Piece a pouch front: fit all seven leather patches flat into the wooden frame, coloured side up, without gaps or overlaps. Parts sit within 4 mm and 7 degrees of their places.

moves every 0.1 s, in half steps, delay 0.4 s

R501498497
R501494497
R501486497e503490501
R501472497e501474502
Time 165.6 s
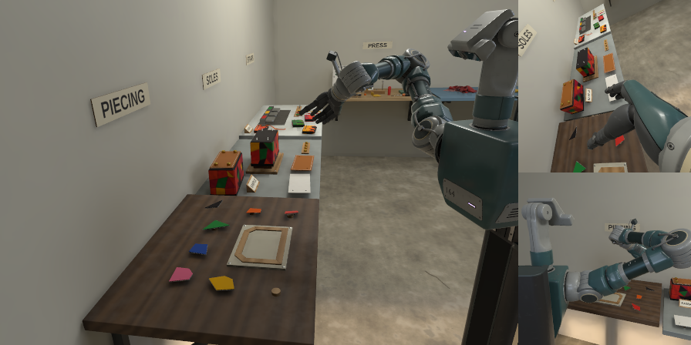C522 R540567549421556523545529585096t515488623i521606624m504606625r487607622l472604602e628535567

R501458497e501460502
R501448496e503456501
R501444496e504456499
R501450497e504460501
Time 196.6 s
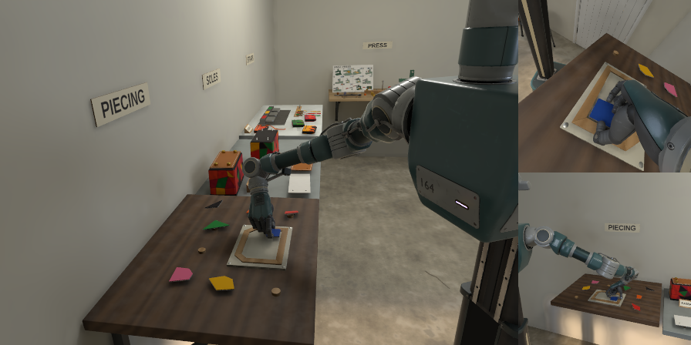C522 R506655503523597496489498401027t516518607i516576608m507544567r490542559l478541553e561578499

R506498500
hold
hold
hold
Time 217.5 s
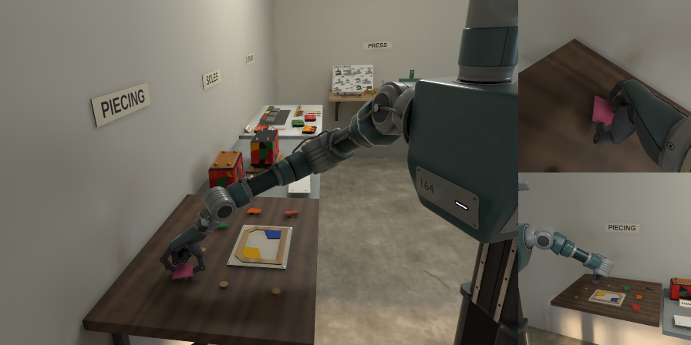C522 R445653458500598481400501506031t516516607i516579608m507545567r490541559l479540554e544580494

R553490549498450501500e535502509
R564492556498442501500e543526502
R574492565498432501500e535528498
R584492574500424500500
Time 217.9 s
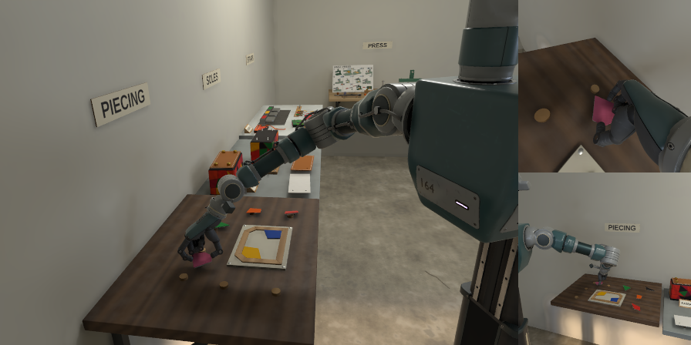C522 R456651469506598483404501473031t516516607i516579608m507545567r490541559l479540554e547565501

R590494581500418500500
R593498582500416500500
R590502581500416500500
R579506567499428498500
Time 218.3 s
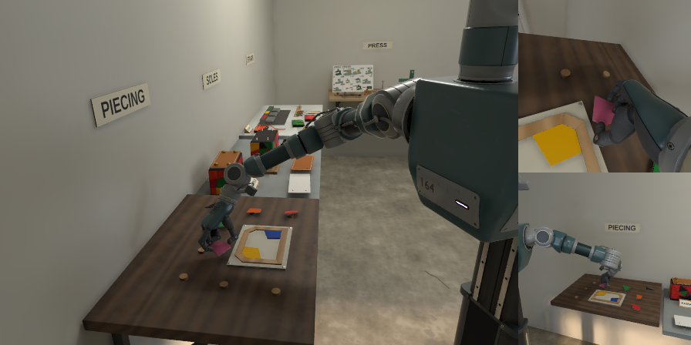C522 R473650485514598488430501428031t516516607i516579608m507545567r490541559l479540554e554568502

R566508553499444498500
R544510533501462497500
R525512517502478499500
R512510504502490499500
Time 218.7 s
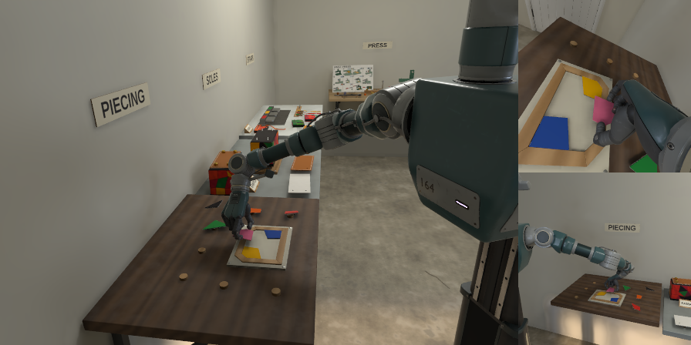C522 R487650499517598495471500404031t516516607i516579608m507545567r490541559l479540554e552570501

R506508500
hold
hold
R504498499
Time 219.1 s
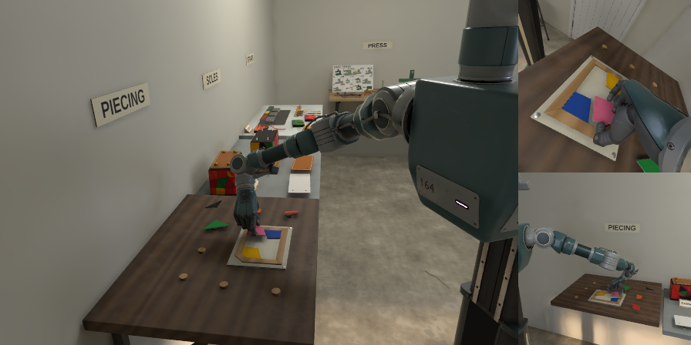C522 R493653505518598499490500401031t516516607i516579608m507545567r490541559l479540554e550572500

hold
hold
hold
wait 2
R504500499499502492500
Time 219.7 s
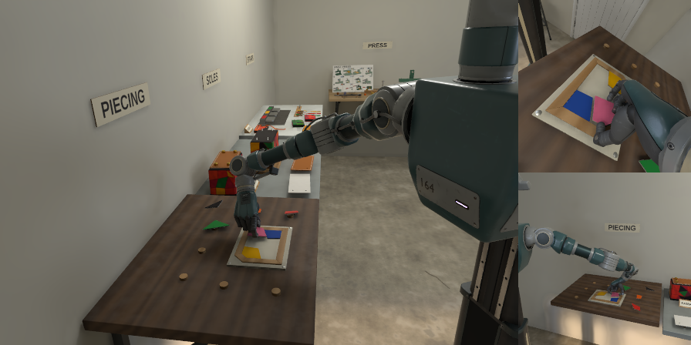C522 R493653505518598499490501401031t516516607i516579608m507545567r490541559l479540554e550572499

R504502501497502486500
R501504497498500488500
R501502497
R503502497
R506502498
R506504498
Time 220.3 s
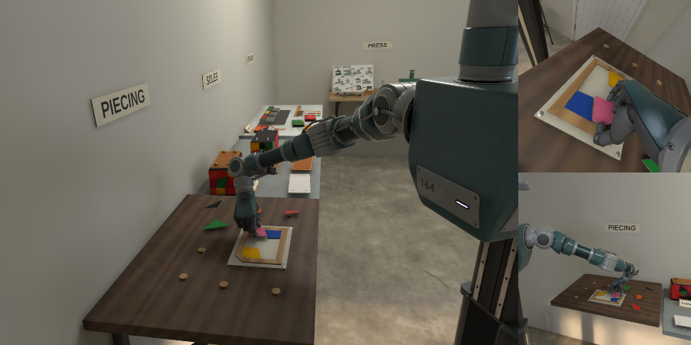C522 R493654505525597497489500401031t516516607i516579608m507545567r490541559l479540554e546575497

R504504499
hold
R504500499
hold
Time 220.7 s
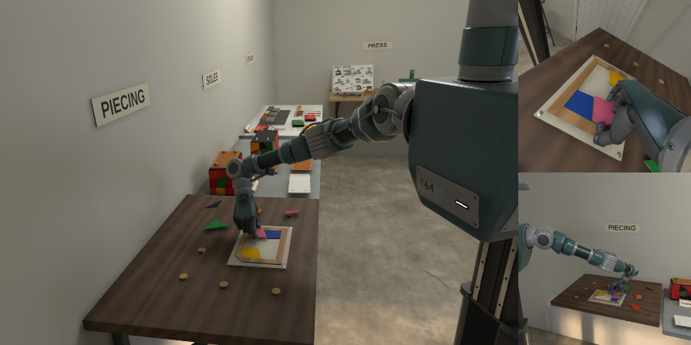C522 R494655505526597498489500401031t516516607i516579608m507545567r490541559l479540554e545576496

R504498501
hold
hold
hold
Rt500502500i500497499
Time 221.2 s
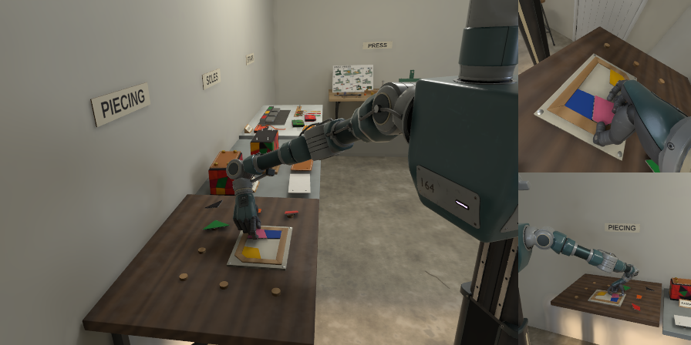C522 R494655505526597498489500401030t516516607i516579608m507545567r490541559l479540554e545576496

Rt500501500i500499500
Rt500499500i500500501
R503498497i500502502
Rt500497501i500502504
Ri499502502
Ri500500501
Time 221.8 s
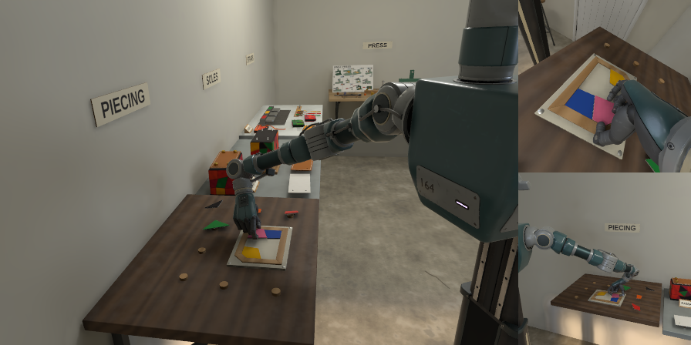C522 R494655506526597498489500401031t516516607i516579608m507545567r490541559l479540554e545576496

R504496499t499498501i500499499
Rt499498501
R504494499t499498501
R503492497t499498501
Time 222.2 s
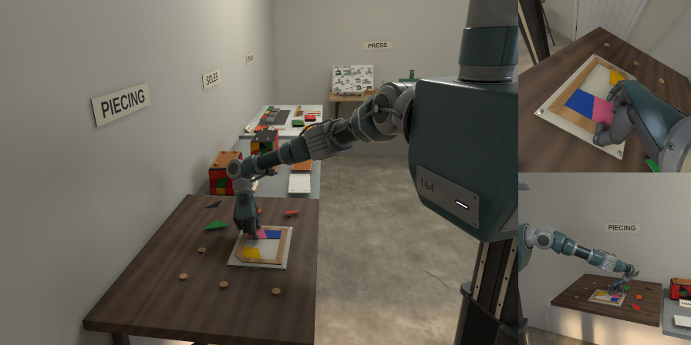C522 R494655505526597498489500401033t517515608i516581611m507545567r490541559l479540554e545576496

R503488497
R503478497t499500501m500499504r500500502l500500502
R504462499i499500500m500499505l500499504
R506450498m500500505
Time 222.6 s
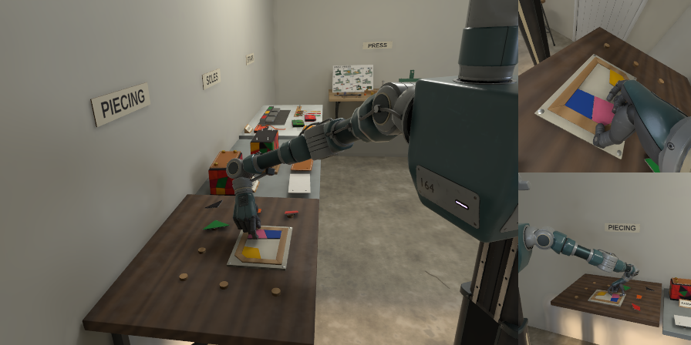C522 R494654505526597498489500401035t516512609i516580610m507545567r490541559l479540554e545576496

R506452498m500500504r500500502
R506462498r500500502l500500502
R503478497r500500502e498486505
Rr500500502e494494502
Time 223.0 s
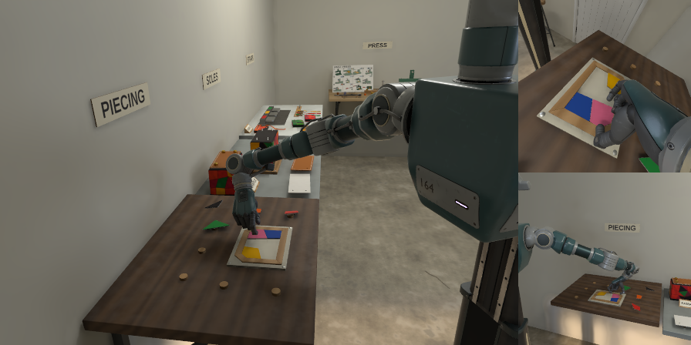C522 R493648506525597498489500401034t515513610i515580610m507544571r490541561l478539557e547571499

Rr500500502l501500501
Rr500500502
R506498498t500501500
R512498492501496502500t500503500i500497500m500500499l500500499
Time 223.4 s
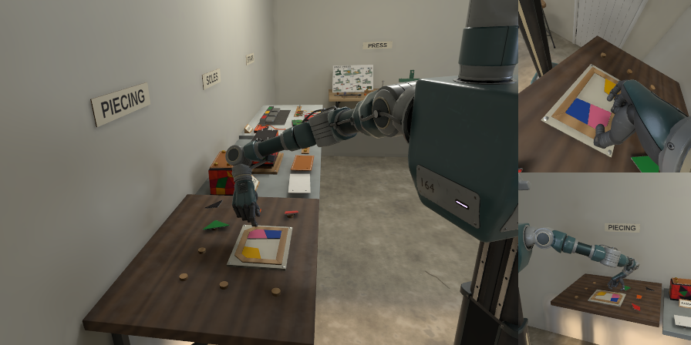C522 R494643505526597498489500401034t515513610i515580610m507544574r490541564l478539559e549567501

R520496480499488504500t500501499i500499499m499500500l501500500
R537494466500478506500t500502500i500498499l500500499e519454519
R548494455500470511500t500504500i500496499m500500498r500500498l500500498e511418524
R553494452498468511500t501500499i500501499m500500501r500500501l500500501e490386519
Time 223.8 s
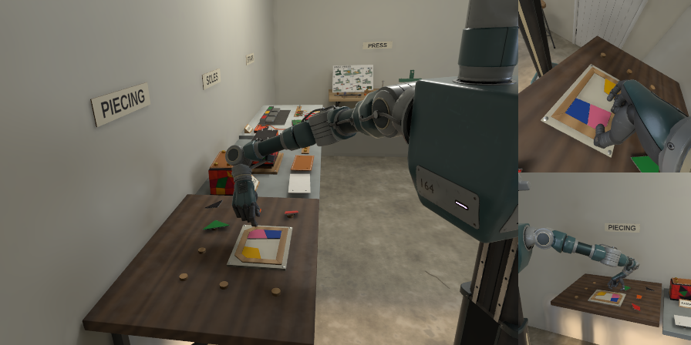C522 R494644505525597498491500400032t515514610i515579610m507544574r490541566l479539559e549566502

R548494451495470510500l500500501e447370500
R545496452496472508500e430382482
R544496457499472509500
R548496455497470510500
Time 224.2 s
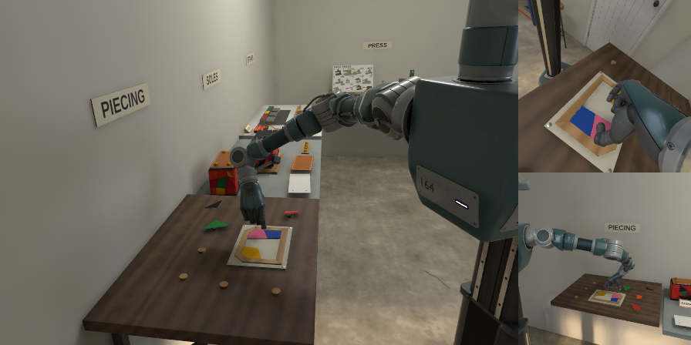C522 R502643498519598502509500400028t515517609i516577609m506544573r490540565l479539558e551550506

R566494441492460513500e503462497
R586494421490446514500e515466501
R596494406487436517500e515472501
R596496405486434515500
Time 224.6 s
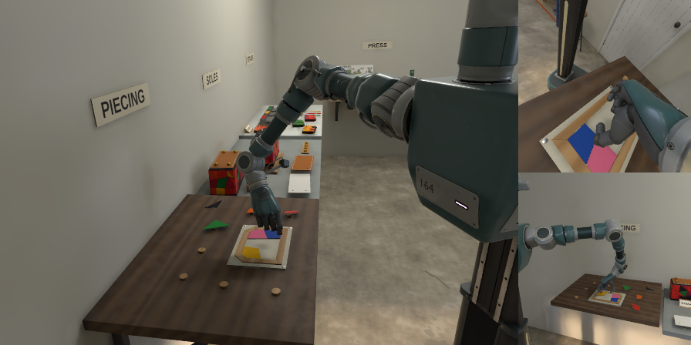C522 R510643488513599504530500405032t516515608i516579609m506543575r490541566l478539560e539530502

R592496408484436514500
R588498414482440510500
R574498427486448507500
R558498441489460506500e494514500
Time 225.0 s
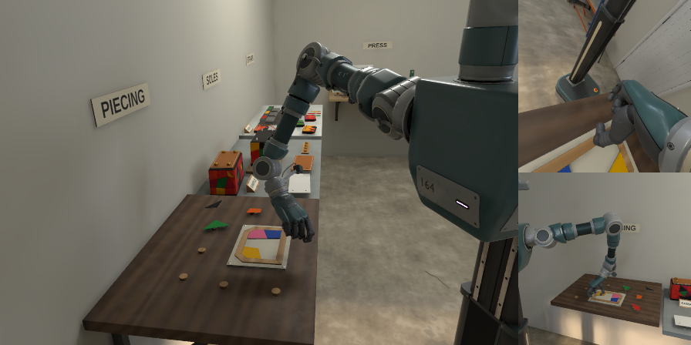C522 R527642471501600499566498425032t516515608i516580609m506543575r490541566l478539560e542523502

R536498464492474503500e494510500
R520500480496486501500
R507502491
hold
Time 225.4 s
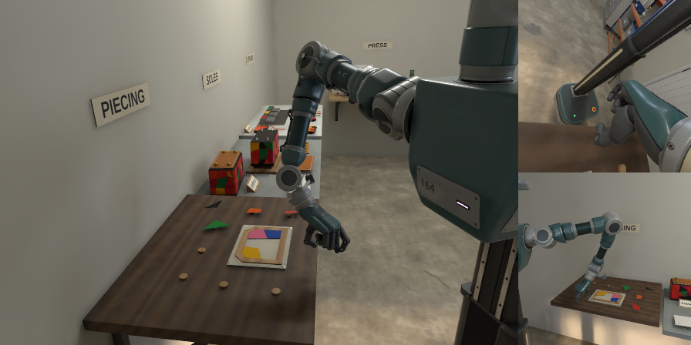C522 R543642455496599488590498457032t516515608i516580609m506543575r490541566l478539560e540524501

hold
hold
hold
hold
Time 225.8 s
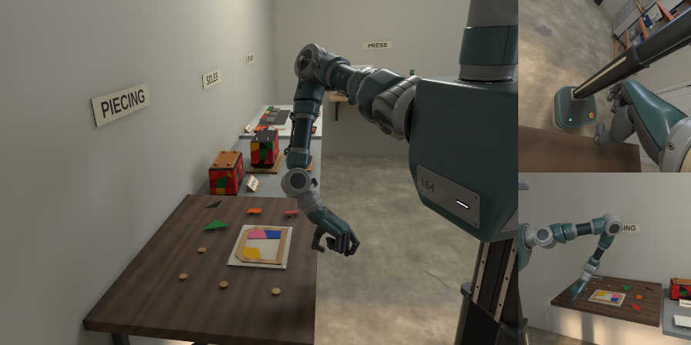C522 R544642453497599486592498460032t516515608i516580609m506543575r490541566l478539560e540525501

R501500497
R501502497
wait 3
B500499501
B498496502
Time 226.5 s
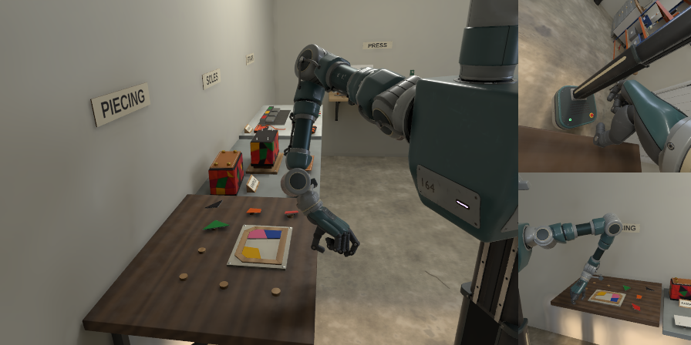C522 R544643453497599486592497460032t516515608i516580609m506543575r490541566l478539560e540525502

B496491505
B493485508
R503500501498500501500 B491479511
B488474513
B486469515
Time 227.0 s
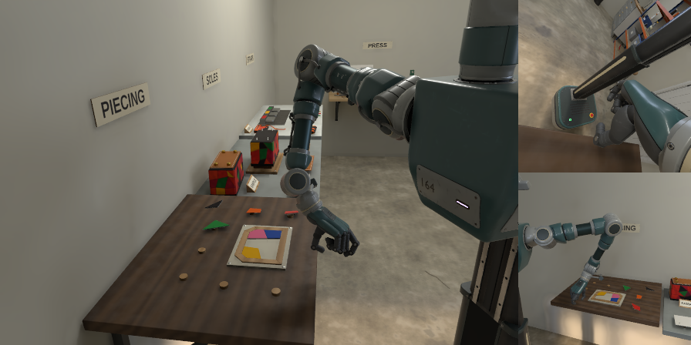C522 R544643455497599487592497461032t516515608i516580609m506543575r490541566l478539560e540525503

B485465518
B484461520
B482458522
B480455524
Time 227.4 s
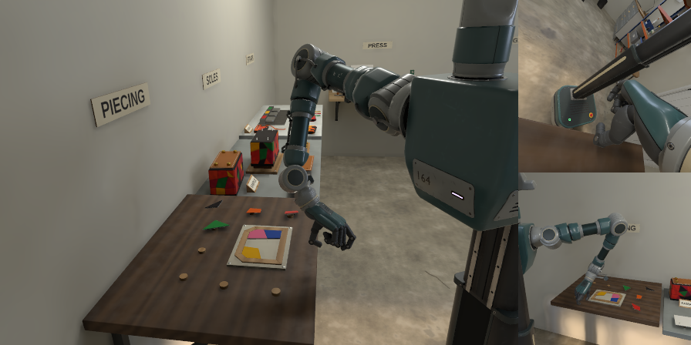C522 R544643463497599486593497464032t516515608i516580609m506543575r490541566l478539560e538525512

B479452525
B479450526
B478448527
B478448528
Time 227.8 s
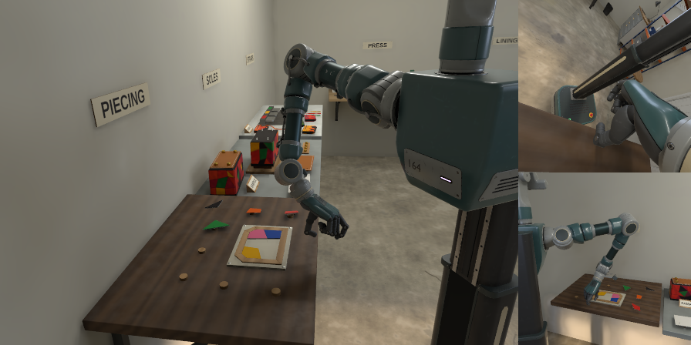C522 R541643480498599485596497471032t516515608i516580609m506543575r490541566l478539560e533525526

B477447528
B478447527
B478448527
B479450526
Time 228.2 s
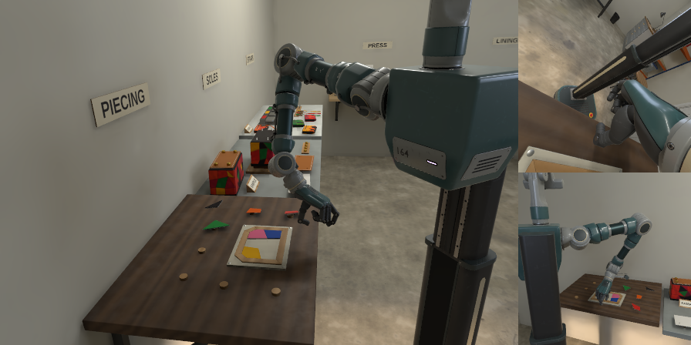C522 R538643499499599485598497478032t516515608i516580609m506543575r490541566l478539560e526525543

B479452525
B480454524
B481457523
B483461521
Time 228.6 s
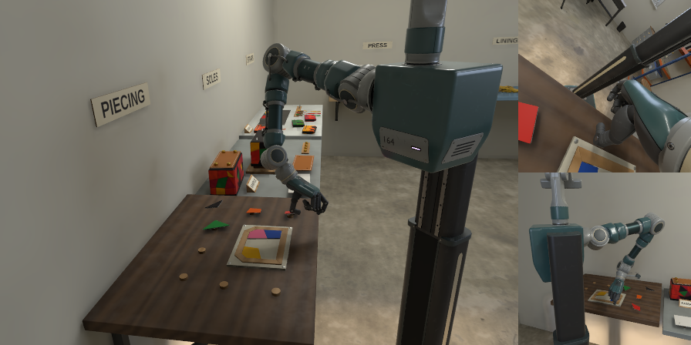C522 R533643517501599485599497485032t516515608i516580609m506543575r490541566l478539560e517525560

B485465518
B487469516
B488473514
B490478512
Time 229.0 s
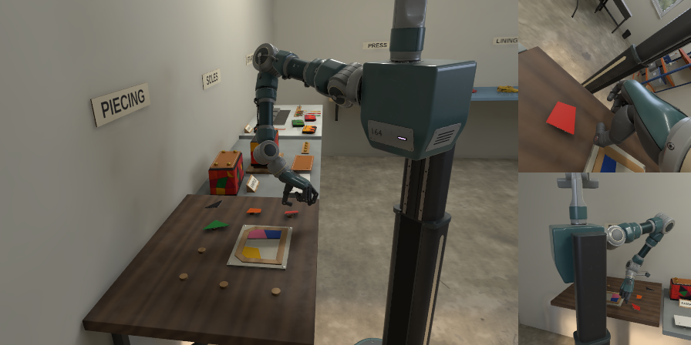C522 R528643531501599485600497492032t516515608i516580609m506543575r490541566l478539560e509525574

B493484508
B496490505
B498495503
hold
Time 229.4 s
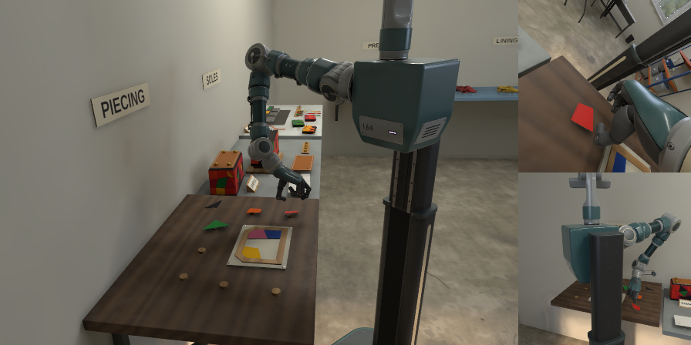C522 R524643539502599485600497496032t516515608i516580609m506543575r490541566l478539560e503525582

hold
hold
hold
R503516501
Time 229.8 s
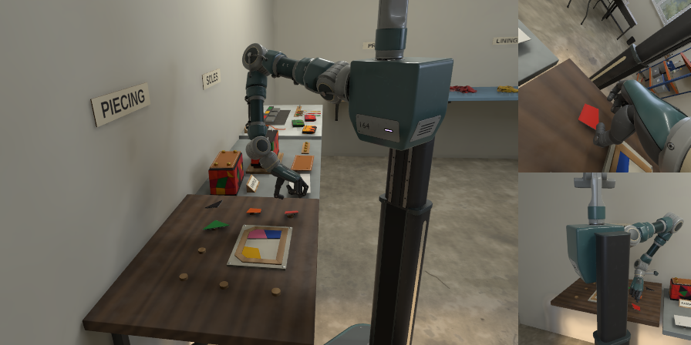C522 R523642541502599485600497496032t516515608i516580609m506543575r490541566l478539560e501525584

R505530502
R505538502
R503536503
R503524501
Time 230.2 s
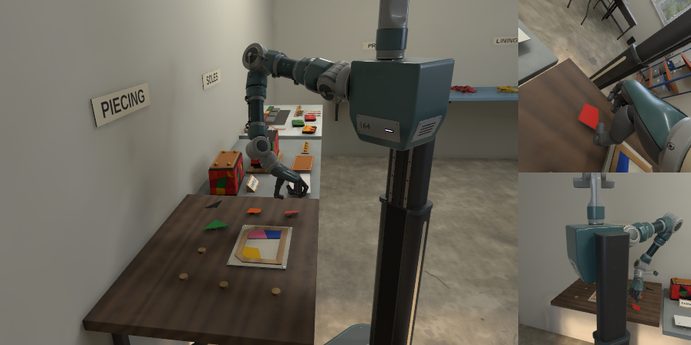C522 R523643541502599485600497496032t516515608i516580609m506543575r490541566l478539560e502526585

R504512499
hold
hold
hold
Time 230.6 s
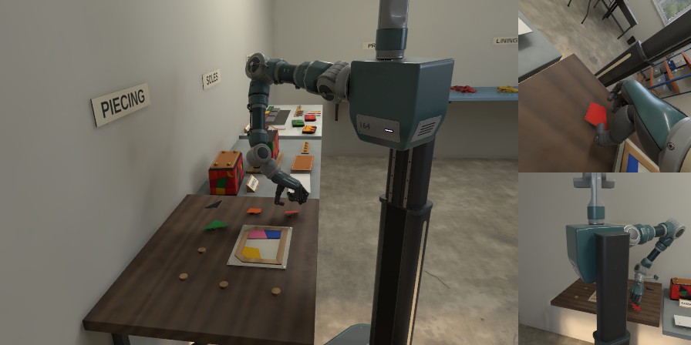C522 R524650542502599485600497496032t516515608i516580609m506543575r490541566l478539560e504535588

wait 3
R502512499501500502500
R501522497501502504500
R502526495
R502520493
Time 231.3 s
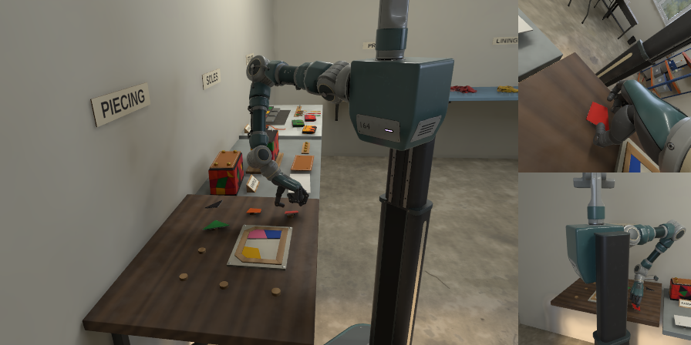C522 R524651541502599485600497496032t516515608i516580609m506543575r490541566l478539560e504536588

R502514493
R502508495
R501504497
hold
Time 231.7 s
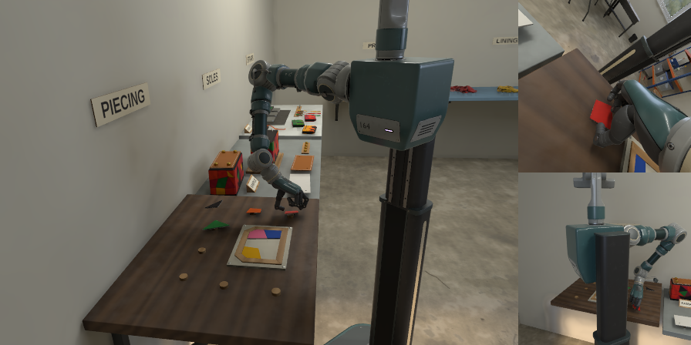C522 R523656541501599486600499495032t516515608i516580609m506543575r490541566l478539560e507542590

hold
hold
R503500497t501505498i501495499
R503502497
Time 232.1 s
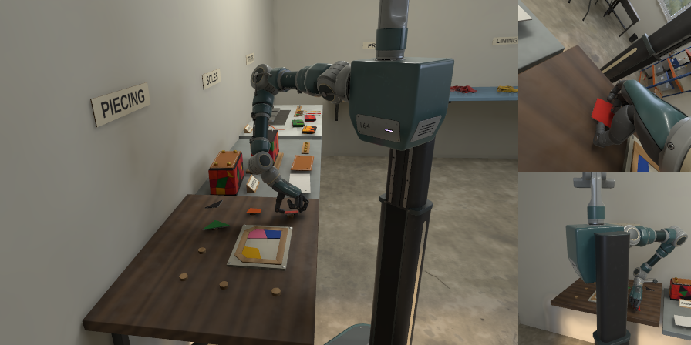C522 R523657540500599486600499495032t516515608i516580609m506543575r490541566l478539560e507544591

R505502496
R503502497t499500500i500499500
Rt499502500i500497499m500500499r500500499l501500499
Rt499503500m500500497r500500497l501500497
Rt500504499i500496499
Rm500500497r500500497
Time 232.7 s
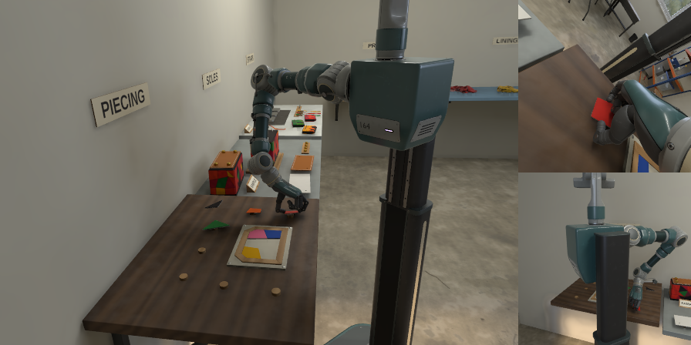C522 R524657540501599486600499495027t517518607i516576608m506543575r490541566l478539560e508544591

Rm500500497r500500497l500500498
Rm501500497l500500498
Rm501500497r500500497l500500498
R504498499
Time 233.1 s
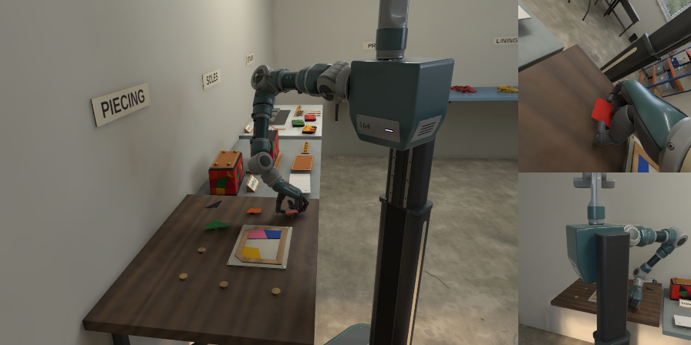C522 R524657540500599486600499495026t517518607i516575608m506544572r490540563l479539557e508544591

R503494497m500501498r500501498l500501499
R498488488500506500500
R493482475503518501500
R486478454506536500500
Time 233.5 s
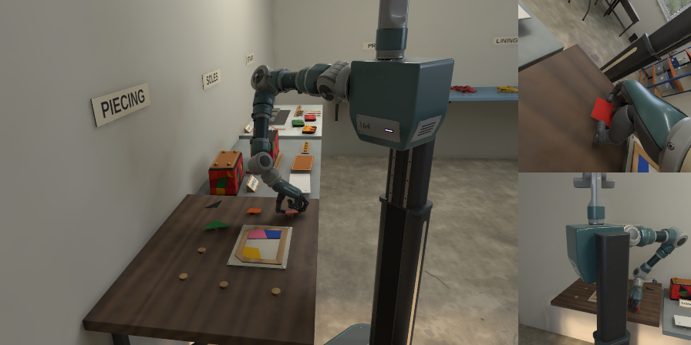C522 R524657540500599486600499495026t517518607i516575608m507544568r490540561l479539555e508544591

R480480431510552499500
R471482406513570495500
R466486391514584493500
R460488382514592491500
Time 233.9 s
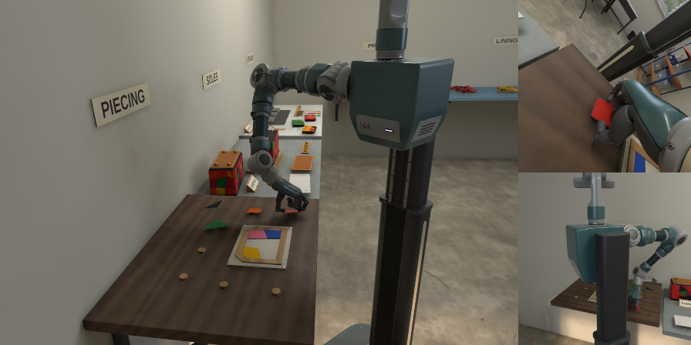C522 R523654537499599487599499487027t517519607i516576608m507545567r490541559l478540554e507542590

R460492381513594489500
R460494381512594485500
R460496381509594484500
R459500385507590483500e521600469
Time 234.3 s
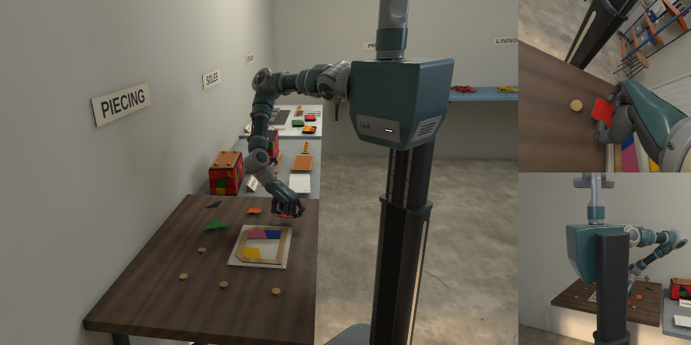C522 R516651518499600497580499440027t517519607i516576608m507545567r490541559l478540554e510553591

R462504393503586484500e527602463
R469508411502572487500
R478512433499556492500
R488514460501536496500
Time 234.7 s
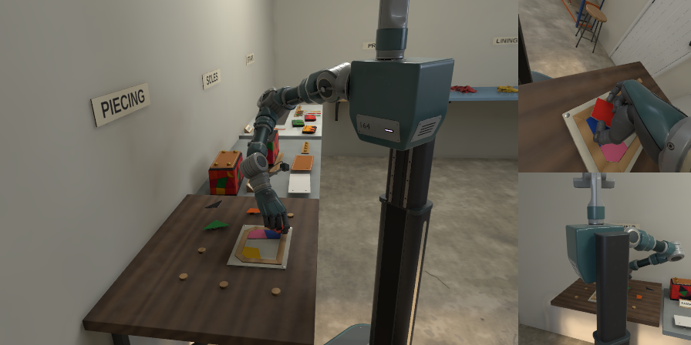C522 R507650492512599502519499402027t517519607i516576608m507545567r490541559l478540554e514573587

R495514479499520498500
R499510492
R501508497
hold
